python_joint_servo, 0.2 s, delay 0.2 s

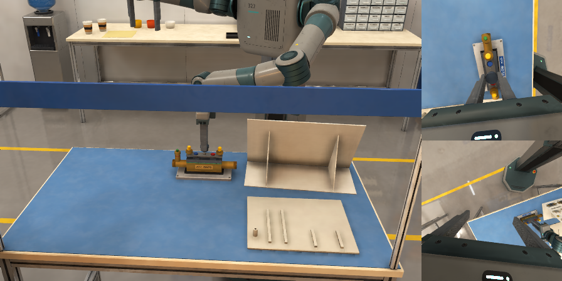R joints 112 80 -80 127 -67 112 -128, 385 -436 518, 0 0 -100, 0 100 0, 128. L joints 75 11 -103 94 -106 75 26, 535 -32 125, 0 0 -100, -87 -49 0, 34. Torso joints 928. Base. Camera 1743 804 889, -74 -49 -45, -55 83 0
right.servo_j([1.951, 1.394, -1.391, 2.212, -1.166, 1.963, -2.236])
right.gripper.move(0.128)
left.servo_j([1.315, 0.197, -1.800, 1.642, -1.850, 1.315, 0.454])
left.gripper.move(0.034)
torso.move(0.928)
base.move(0.000, 0.000, 0.000)

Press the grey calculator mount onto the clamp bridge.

left.servo_j([1.303, 0.195, -1.807, 1.631, -1.868, 1.303, 0.453])
left.gripper.move(0.025)
